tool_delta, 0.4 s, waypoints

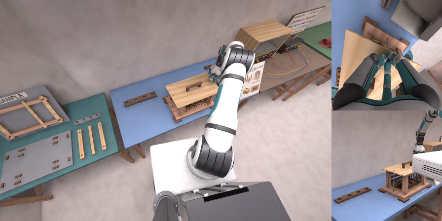R 382 776 737, -1 100 0, -3 0 -100, 8, tips 0 -6 146, 9 -2 150, 9 12 146, -7 13 145, -10 -1 147. Base. Camera 1004, 0 87 50, 100 0 0

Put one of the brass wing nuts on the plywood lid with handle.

R500500502500500500502t500499500i501500499m501501500r499501500l499500500 B500500500
